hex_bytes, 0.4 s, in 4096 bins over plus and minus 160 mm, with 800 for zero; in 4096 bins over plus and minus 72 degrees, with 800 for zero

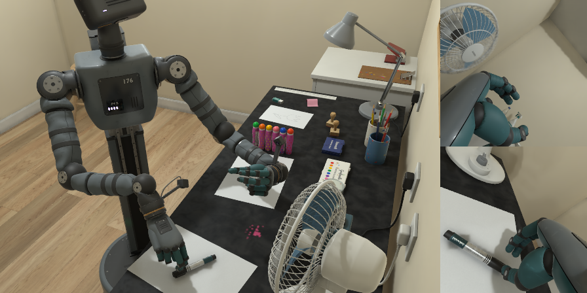R -132 826 696, 8 99 -11, 51 -13 -85, 20, tips 16 28 124, 23 63 125, 8 62 125, -10 43 56, -22 41 51. L 33 632 822, -90 -30 -31, -41 34 85, 43, tips 15 -18 125, 24 -76 125, 7 -76 126, -10 -40 66, -21 -39 60. Camera 880, -1 55 83, 100 2 0

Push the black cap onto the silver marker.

7AF6ED4586C2854806A4F7FF7F48027FE8237FF7FA8258018017EC84F80A7F28548048048028008008008C5800800800800800800800800800800800800800800800
